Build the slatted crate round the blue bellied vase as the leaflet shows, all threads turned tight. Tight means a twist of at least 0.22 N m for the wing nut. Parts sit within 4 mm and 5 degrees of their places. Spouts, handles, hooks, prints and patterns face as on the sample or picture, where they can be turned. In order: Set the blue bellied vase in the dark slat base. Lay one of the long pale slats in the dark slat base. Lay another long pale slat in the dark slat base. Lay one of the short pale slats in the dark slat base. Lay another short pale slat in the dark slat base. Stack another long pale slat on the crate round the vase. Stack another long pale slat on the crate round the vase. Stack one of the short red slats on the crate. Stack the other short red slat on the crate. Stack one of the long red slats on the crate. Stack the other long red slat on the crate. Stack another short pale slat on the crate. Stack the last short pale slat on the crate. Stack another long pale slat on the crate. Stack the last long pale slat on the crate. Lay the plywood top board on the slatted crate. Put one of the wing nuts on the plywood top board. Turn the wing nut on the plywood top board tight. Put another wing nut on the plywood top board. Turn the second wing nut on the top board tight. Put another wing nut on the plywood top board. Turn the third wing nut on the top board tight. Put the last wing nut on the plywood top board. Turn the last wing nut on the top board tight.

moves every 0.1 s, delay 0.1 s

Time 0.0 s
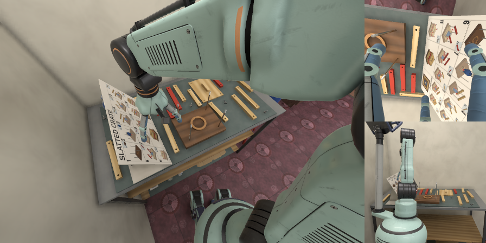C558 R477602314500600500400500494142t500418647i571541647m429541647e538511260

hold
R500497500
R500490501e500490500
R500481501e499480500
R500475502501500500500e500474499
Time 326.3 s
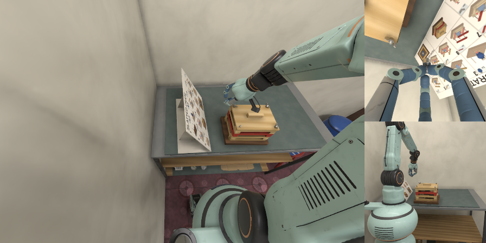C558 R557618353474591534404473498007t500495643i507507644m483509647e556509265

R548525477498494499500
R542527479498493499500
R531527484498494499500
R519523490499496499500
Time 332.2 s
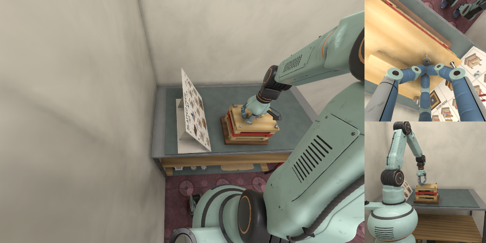C558 R582637340500600500400500491007t500493644i507506643m484509647e562514279

R492486496500484499500
R487489494501473498500
R483493492502465498500
R482498491502461498500
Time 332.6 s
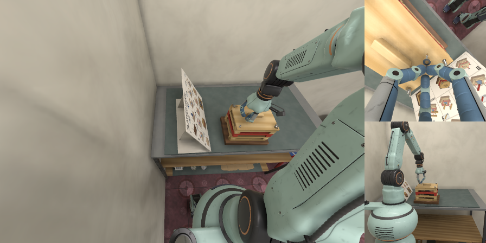C558 R578631338501600501405502468007t500493644i507506643m484509647e559512274

R481500490502459497500
R482501491502462498500
R485501492502468499500
R488501494502475499500
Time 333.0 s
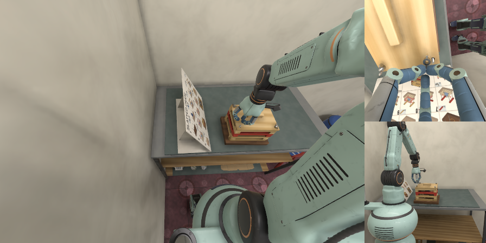C558 R571631335503600506439506421007t500493644i507506643m484509647e556509268

R494500497501486499500
R498500499500495500500
hold
hold
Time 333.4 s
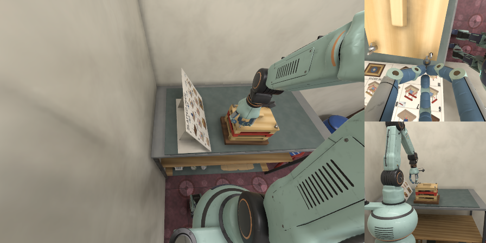C558 R567631333502600508460509409007t500493644i507506643m484509647e555509265

R500504497
R500507494
R500507496
R500506499
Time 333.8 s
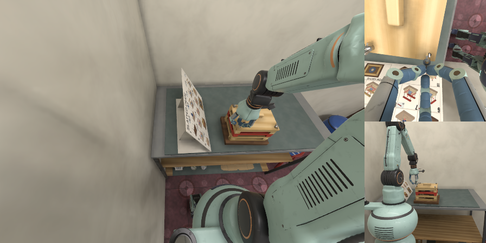C558 R567633332502600508460508409007t500493644i507506643m484509647e555509266

R500505500
R500505500
R500505500
R500504500
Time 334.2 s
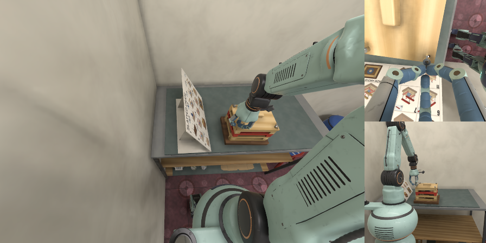C558 R567635331502600508460508409007t500493644i507506643m484509647e555509267

hold
hold
hold
R500502500
R500504500
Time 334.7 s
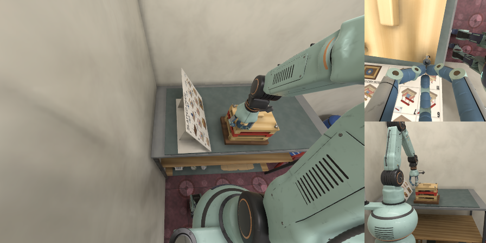C558 R567636331502600508460508409007t500493644i507506643m484509647e555510268

R500505500
R500504500
R500502500
hold
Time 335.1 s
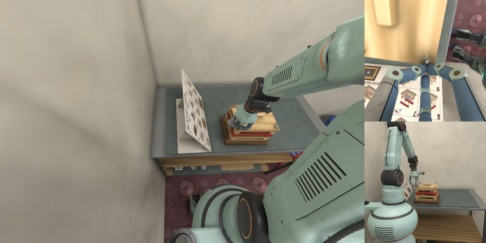C558 R567638331502600508460508409007t500493644i507506643m484509647e555510269

hold
Rt500503499i498497499
R501501501499500500500t500499500i499500500
R501500501497502500500t500498500i502501500m498501500
R501500501495503501500t500495500i504502500m496502500
R502499501495503502500t500485501i512505502m491505500
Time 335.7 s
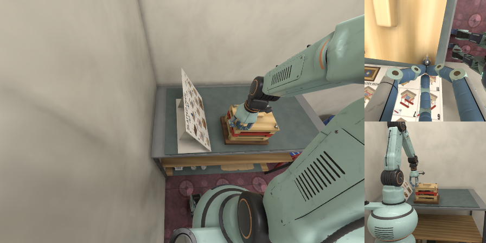C558 R568638331502600506459507409008t500492645i507507643m483510647e556510270

R504498501496503502500t500475501i522510503m486508500
R509499496497502501500t500480502i518508503m491505500
R515500490t500488501i511505502
R513500483i504502501
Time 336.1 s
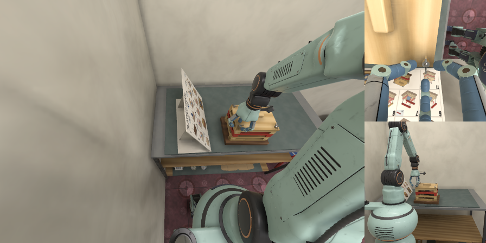C558 R570637331500600500455500411043t500471646i524515646m472516647e557511272

R506500477
R495500477
R486500481i501500500
R479500491
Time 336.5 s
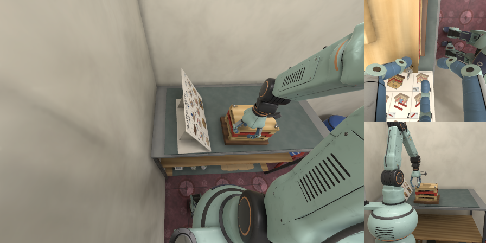C558 R572637322500600500455500411052t500463647i528516646m472516647e556509267

R478500501t500504499
R483500512t500505499
R490500520
R501501521
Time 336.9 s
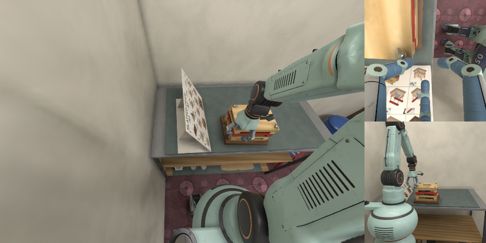C558 R565637322500600500455500411048t500469646i528516646m472516647e554509266

R512501517
R518500507t500495501
R520500497t500493501
R516500487t500493501
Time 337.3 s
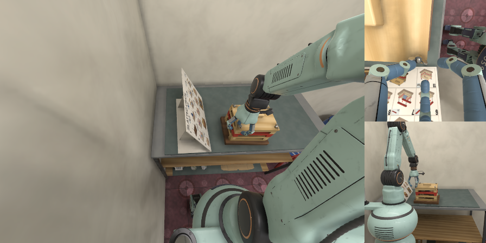C558 R568637328500600499455499411046t500472645i528516646m471516647e556510270

R509501479t500495501
R498501478t500499501
R488500483
R482500493t500504500
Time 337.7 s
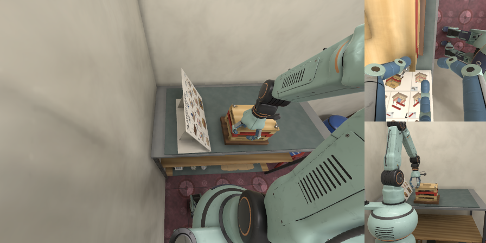C558 R571638321500600500455500411053t500462647i528516646m471516647e556509266

R480500504t500506499
R485500514t500507499
R491500521t500505499
R502500521
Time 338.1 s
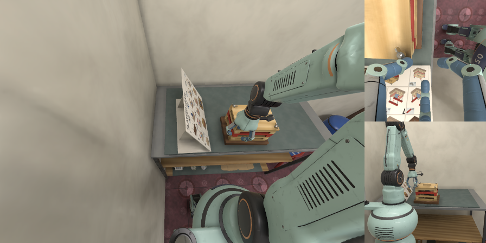C558 R564638322500600500455500411049t500468647i528516646m471516647e554509266

R511500517t500498500
R510500510t500496501
R504501504t500494501
Rt500493501
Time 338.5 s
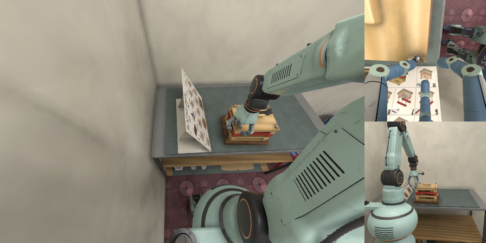C558 R566637328500600499455499411046t500472645i528516646m471516647e556510270

hold
Rt500494501
hold
R502500500
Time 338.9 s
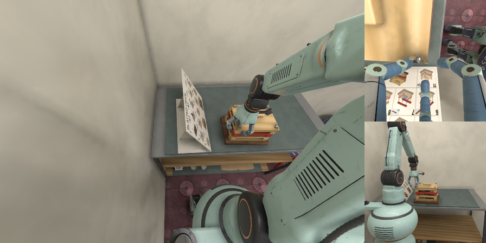C558 R567638328500600500455500411050t500467646i528516646m471516647e556510271

R509500498t500498501
R516500494
R515500486
R508500480
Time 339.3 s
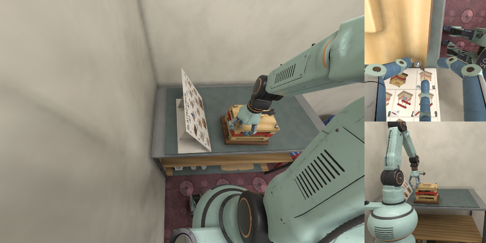C558 R570638327500600500455500411051t500465647i528516646m471516647e557510270

R498500479t500502500
R489500483t500504499
R482500494t500505499
R480500504t500507499
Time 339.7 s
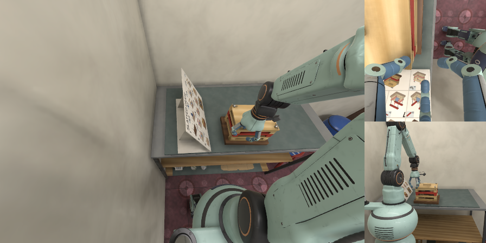C558 R570638319500600500455500411053t500462648i528516646m471516647e556509265

R484500514t500507499
R491500521
R502500522
R512501518
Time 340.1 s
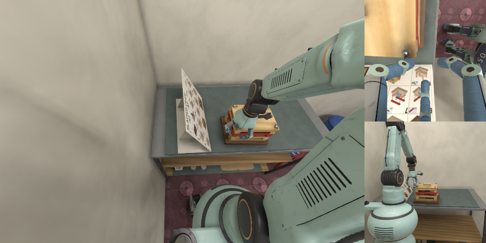C558 R564638324500600500455500411047t500471646i528516646m471516647e555509268

R518501507t500496501
R520501497t500494501
R516500487t500493501
R509500479t500495501
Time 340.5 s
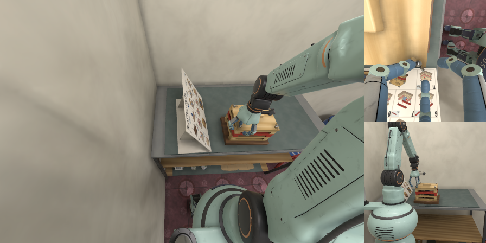C558 R570638327500600500455500411048t500470646i528516646m471516647e557510270

R498500478
R489500482
R482500493t500503499
R480500503t500505499
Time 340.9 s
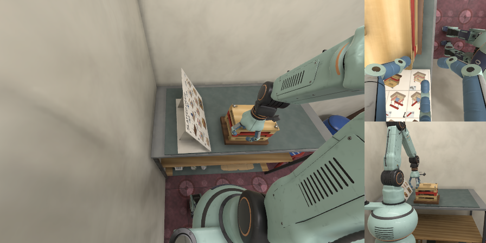C558 R570638319500600500455500411053t500462648i528516646m471516647e556509265

R484500513t500505499
R491500521t500505499
R502500522
R511501518t500499500
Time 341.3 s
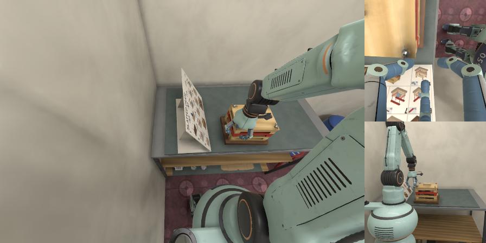C558 R564638324500600500455500411048t500470646i528516646m471516647e555509268

R518501508t500496501
R519500500t500494501
R511500504501497500500t500493502
R500500510500494500500
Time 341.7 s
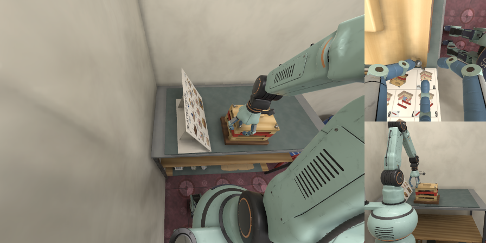C558 R570638328500600500455500411048t500469646i528516646m471516647e557510271

R497500509t500499501
Rt500501500
hold
R500500499
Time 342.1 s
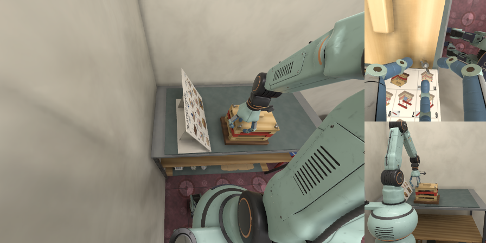C558 R570638331500600499460499408050t500466647i528516646m471516647e557511273

Rt500510500i491495500m509495500
Rt500516500i491495502
Ri490494502
Ri490494500
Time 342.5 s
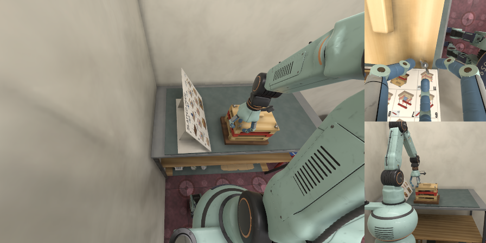C558 R570638331500600500460500408037t500474647i523514647m477513647e557511273

hold
hold
hold
hold
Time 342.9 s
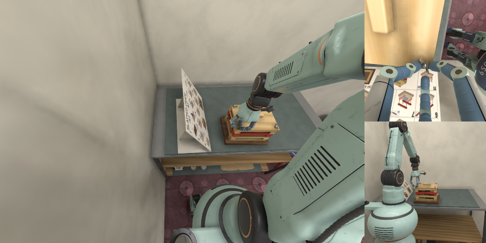C558 R570638331500600500460500408021t500482647i514508647m480511647e557511273

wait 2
R500500502500521500500
R500500503500543500500
R500500504500551500500
R501500504500551500500
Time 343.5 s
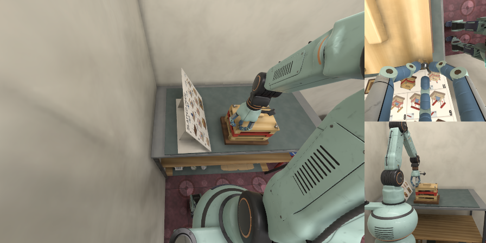C558 R570638331500600500433500426021t500482647i514508647m480511647e557511273

R502500503500552500500i499500499
R503500503500552500500t500501499i497500498
R503500502500552500500i496500498
R503500501500551500500i495500497
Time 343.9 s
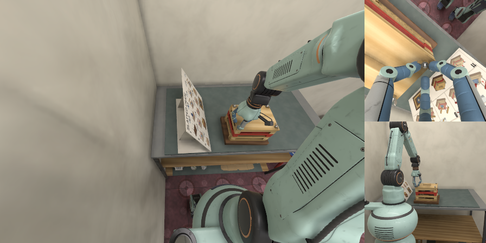C558 R570638333500600500400500494022t500483647i515508647m480511647e557512274

R504500501500551500500i494499498
R504500501500551500500t500501500i493499498
R504499500500551500500
R504499499500552500500
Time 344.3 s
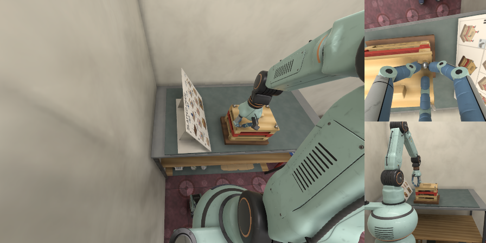C558 R572638333500600500424500565021t500483646i514508646m480511647e558512275

R504500498501552500500
R504500498501550500500
R503500498500544500500
R502500498500537500500t500499501i500499500
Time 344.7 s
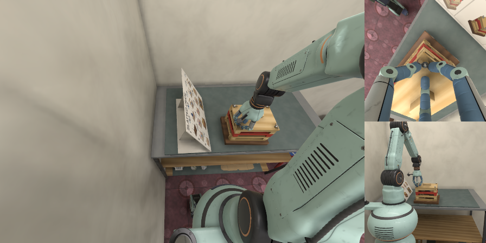C558 R573638333500600500492500600020t500483646i513508647m480511647e558512274

R502500498500528500500
R502500498500520500500i499500499
R500500499500510500500t500499500i495501498
R500500500500503500500i491502497
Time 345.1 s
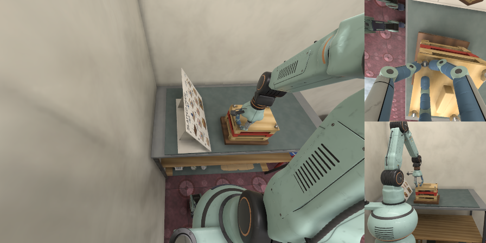C558 R574638332500600500536500593023t500483647i517507648m480511647e558512274

Ri488502496
Rt500500499i486503495
R500500500500503500500i484502494
R501500498500518500500i483502494
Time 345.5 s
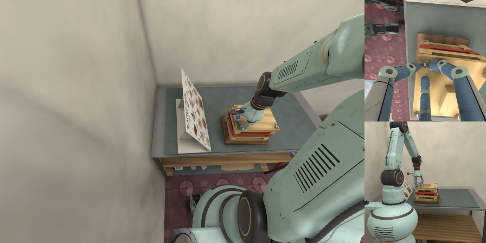C558 R574638332500600500539500592022t500482647i515508647m480511647e558512274

R502500497500534500500i484501494
R502500496500542500500i484499494
R501500495500543500500t500501501
R501500496501538500500
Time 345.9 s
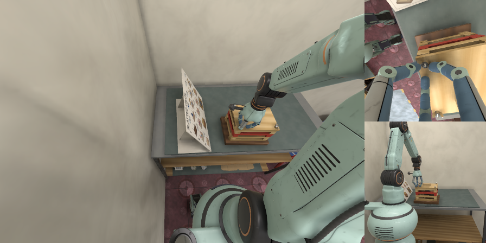C558 R574638331500600500573500568021t500483646i514509647m480511647e558512273

R500500496500532500500t500500501i498499499
R500500496500525500500i496500498
R500500498500518500500t500498500i492501497
R500501499500510500500t500497500i485502495
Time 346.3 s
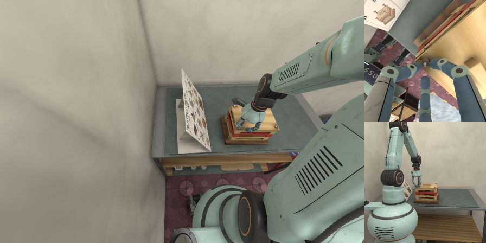C558 R574638329500600500596500527023t500484647i520506648m480511647e558511272

Rt500496500i479504493
Rt500495501i479504493
hold
R499500500500504500500
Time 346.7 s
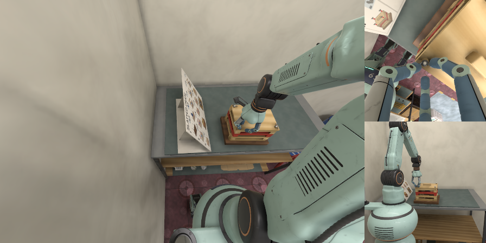C558 R574638329500600500598499519024t500484646i520506648m480511647e558511272

R498500499500521501500
R496500497500538501500
R495500497500545500500
R494500498500543500500
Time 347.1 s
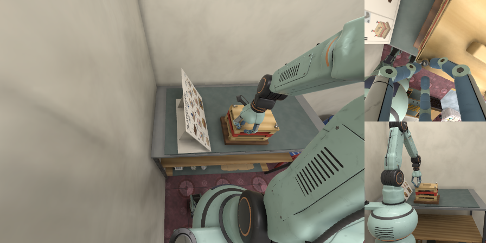C558 R573638328500600500599500490024t500484645i521506648m480511647e558511271

R496500499500528500500t500498502
R499500500500511501500t500496503
Rt500494504
Rt500491504
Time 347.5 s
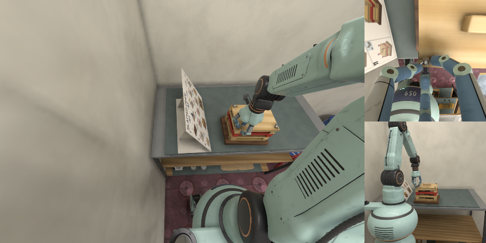C558 R571638328500600500588500452026t500486646i525505648m480511647e557511271

R501500501500499500500t500492503i482500495
R502501502500483500500t500497501i494500499
R504501504500466500500t500499499i501501500m499501500
R504500505499458500500t500497499i505501500m497502500
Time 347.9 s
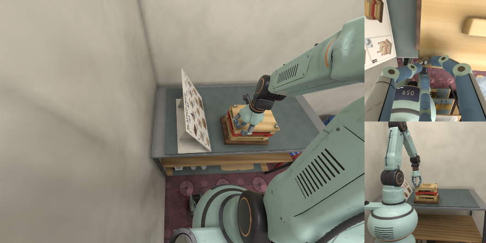C558 R572638328500600500593500463025t500485647i524505648m480511647e557511271

R503498505500457500500t500495499i508502500m495503500
R502492504500466500500t500482500i511510499m486508500
R502485502500476500500t500475501i513514499m482510500
R501477499500488500500i509513499m487507500
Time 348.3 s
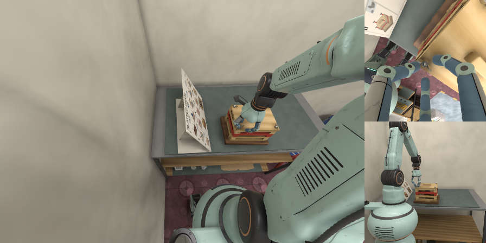C558 R573636330500600500598500521037t500478646i529508648m475514647e558511271

R502469496t500488500i505508499
R507463484
R513460471i500502500
R517462463
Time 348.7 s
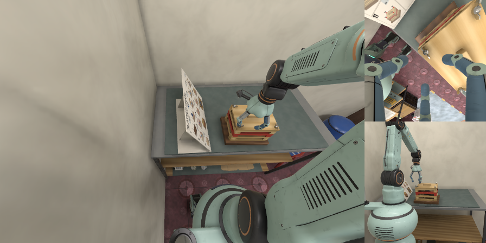C558 R575623327500600500595500532069t500458647i538520647m463521647e555507260

R518466462
R515475468
R511483477
R506492488
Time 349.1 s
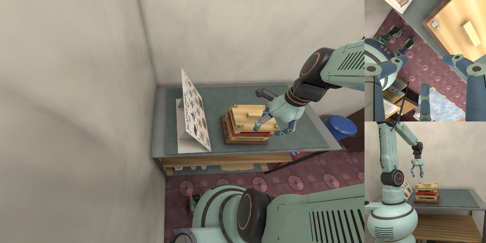C558 R582609312500600501595500532070t500457646i538522647m463521647e549505242

hold
hold
R500500500
hold
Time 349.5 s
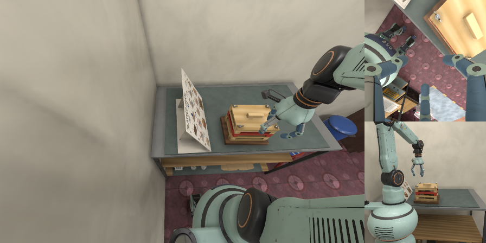C558 R583607309500600500595500532070t500457646i538522647m463521647e548505239

hold
hold
hold
hold
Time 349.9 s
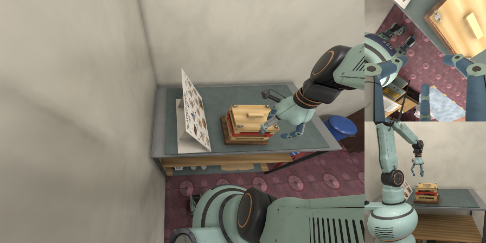C558 R583607309500600500595500531070t500457646i538522647m463521647e548505239

hold
hold
hold
hold
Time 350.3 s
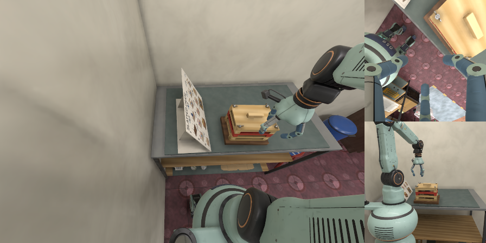C558 R583607309500600500595500531070t500457646i538522647m463521647e548505239

done
